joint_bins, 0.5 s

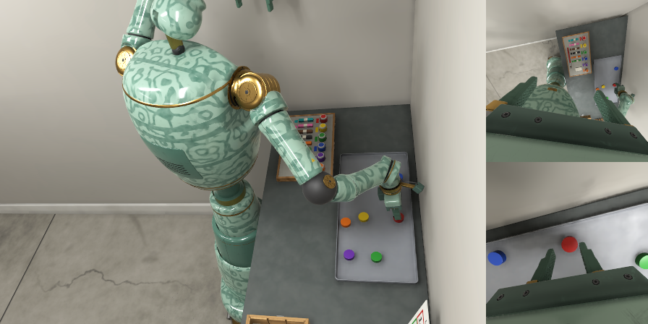R joints -38 45 19 88 64 -68 73, 161 -592 48, 6 -14 -99, -92 -38 -1, 47. L joints 135 2 -95 78 -87 118 -143, 345 -48 637, 0 0 -100, 0 -100 0, 110. Torso joints 521. Base. Camera -741 -917 1390, 48 51 -72, 53 -82 -23

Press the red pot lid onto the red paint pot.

132 126 126 118 126 136 120 109 128 128 128 128 128 128 128 255 128 128 128 128
